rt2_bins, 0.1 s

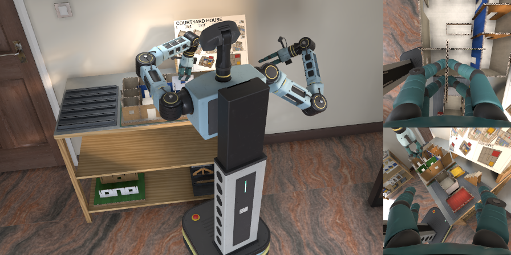R 283 -396 270, 57 62 -54, 55 -78 -32, 112, tips 19 -66 131, 19 66 131, -19 66 131, -19 -66 131. L 462 1 205, 6 24 -97, 94 -34 -2, 0, tips 19 7 130, 19 -6 130, -19 -6 131, -19 7 130. Base. Camera -1097 674 1307, 69 -31 -65, -44 -89 -4

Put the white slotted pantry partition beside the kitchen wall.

0 128 128 128 128 128 128 0 128 128 128 128 128 128 128 128 128 128 128 128 127 128 126 128 129 128 255 128 128 128 128 128 128 128 128 128 128 128 128 128 128 128
